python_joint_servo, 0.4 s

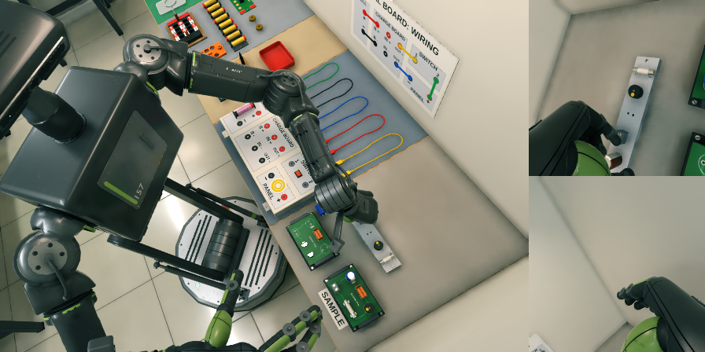R joints 46 44 -1 124 -105 74 -104, 465 -175 1278, 20 90 -39, 98 -16 13, 96, tips 15 -12 123, 21 106 124, 4 106 125, -13 107 122, -28 104 102. L joints 61 16 -69 80 40 -95 62, 523 80 869, -35 9 -93, -92 -20 32, 18, tips 15 -24 124, 15 -70 125, 7 -43 74, -10 -40 66, -21 -39 60. Torso joints 461. Camera 558 -192 1749, -30 34 -89, 94 29 -20
right.servo_j([0.794, 0.776, -0.010, 2.157, -1.838, 1.291, -1.818])
right.gripper.move(0.096)
right.move_thumb(0.015, -0.012, 0.123)
right.move_index(0.021, 0.106, 0.124)
right.move_middle(0.004, 0.106, 0.125)
right.move_ring(-0.013, 0.107, 0.122)
right.move_little(-0.028, 0.104, 0.102)
left.servo_j([1.056, 0.287, -1.211, 1.389, 0.699, -1.661, 1.090])
left.gripper.move(0.018)
left.move_thumb(0.015, -0.024, 0.124)
left.move_index(0.015, -0.070, 0.125)
left.move_middle(0.007, -0.043, 0.074)
left.move_ring(-0.010, -0.040, 0.066)
left.move_little(-0.021, -0.039, 0.060)
torso.move(0.461)

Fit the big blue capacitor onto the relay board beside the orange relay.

left.servo_j([1.067, 0.316, -1.212, 1.384, 0.816, -1.602, 0.785])
left.move_index(0.015, -0.071, 0.125)
left.move_middle(0.006, -0.043, 0.073)
left.move_little(-0.021, -0.039, 0.059)
